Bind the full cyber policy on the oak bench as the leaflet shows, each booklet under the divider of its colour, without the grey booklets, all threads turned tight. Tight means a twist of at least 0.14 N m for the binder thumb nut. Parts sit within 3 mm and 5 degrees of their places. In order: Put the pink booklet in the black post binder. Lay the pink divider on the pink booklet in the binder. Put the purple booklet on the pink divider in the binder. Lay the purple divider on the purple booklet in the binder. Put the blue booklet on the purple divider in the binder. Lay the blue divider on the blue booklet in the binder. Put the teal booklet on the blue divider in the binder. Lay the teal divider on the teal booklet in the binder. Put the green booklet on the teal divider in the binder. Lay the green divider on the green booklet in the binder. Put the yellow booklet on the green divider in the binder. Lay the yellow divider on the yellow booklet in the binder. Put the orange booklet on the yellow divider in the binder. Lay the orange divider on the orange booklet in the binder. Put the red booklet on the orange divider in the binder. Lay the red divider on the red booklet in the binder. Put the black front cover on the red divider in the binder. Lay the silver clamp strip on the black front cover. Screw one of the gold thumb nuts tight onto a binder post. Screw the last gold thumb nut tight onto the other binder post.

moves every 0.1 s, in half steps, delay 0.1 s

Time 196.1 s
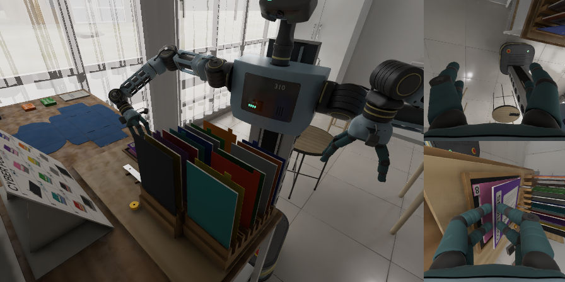C533 R431631455561557445542418462006t519490630i519511631m481512631r481489630e456561517 L596585361500600500415500553112t519566631i519434631m481434631r481566631e665561372

R493438488499486512500t500499501r500499501
R514420457499476520500
R530410430496466528500t500498501
R539408414496460532500r500499500
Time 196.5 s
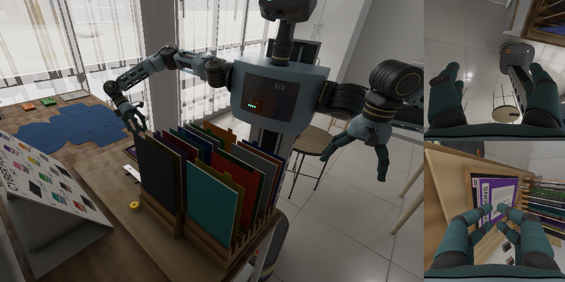C533 R429622455561561450551421465006t519489630i519512631m481512631r481489631e456559518 L596585361500600500415500553112t519566631i519434631m481434631r481566631e665561372

R541410408498456534500
R541412406498456536500
R541412408496456536500
R543412408496458536500
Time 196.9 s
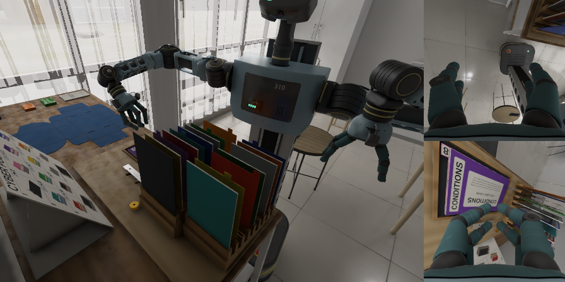C533 R435607439558574465573434482008t519488631i519512631m481512631r481488631e454560515 L596585361500600500415500553112t519566631i519434631m481434631r481566631e665561372

R545412408496458534500
R545412406496456536500
R543412406496456536500e456506389 Le500500500
R543412406496456536500
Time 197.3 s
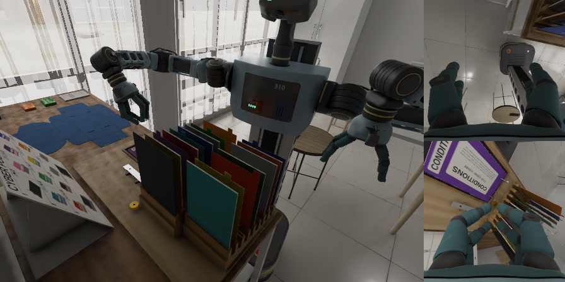C533 R442592423548585478588452504008t519488631i519512631m481512631r481488631e447563503 L596585361500600500415500553112t519566631i519434631m481434631r481566631e665561372

R545412408496456536500
R545414408498458534500
R547416408496458534500e497452368
R547418406496456536500e513428379
